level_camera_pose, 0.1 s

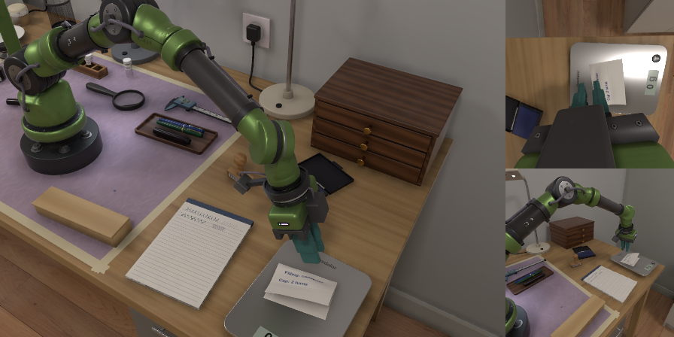R 97 603 472, 33 94 -13, -36 0 -93, 15. Camera 683, 0 67 74, 100 0 0
R524651368533594487464500407015

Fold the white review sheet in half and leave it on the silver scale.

R526654366533594487463500407000
